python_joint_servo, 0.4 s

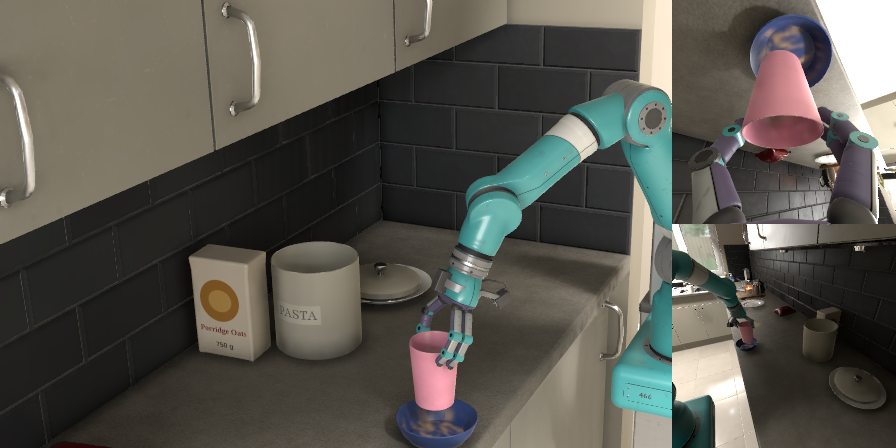R joints 38 21 101 -10 38 -101, 436 -293 142, 35 -27 -90, 60 80 -1, 66, tips 0 -43 122, 10 38 123, -10 37 123. Torso joints 587. Camera 1725 308 846, -81 -48 -33, -49 87 -4
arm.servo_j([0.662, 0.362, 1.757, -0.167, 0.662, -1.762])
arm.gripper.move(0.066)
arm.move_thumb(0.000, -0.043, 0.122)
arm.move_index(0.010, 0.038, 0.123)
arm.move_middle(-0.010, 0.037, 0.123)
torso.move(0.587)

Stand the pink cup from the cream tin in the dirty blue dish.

arm.servo_j([0.635, 0.374, 1.772, -0.169, 0.630, -1.720])
arm.gripper.move(0.051)
arm.move_thumb(0.000, -0.038, 0.123)
arm.move_index(0.010, 0.033, 0.123)
arm.move_middle(-0.010, 0.033, 0.123)
